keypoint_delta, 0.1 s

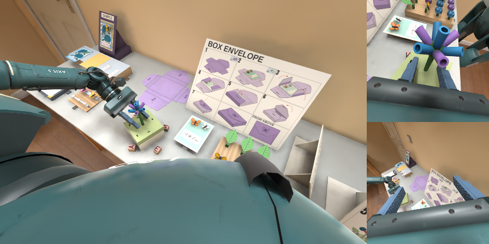R 248 42 255, -41 39 83, 89 -3 45, 110. L -156 465 340, 69 59 -42, -52 0 -86, 43. Base. Head 22 54. Camera 561, 0 81 58, 100 0 0

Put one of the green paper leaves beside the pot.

R500500500 L499499500497500497502500505
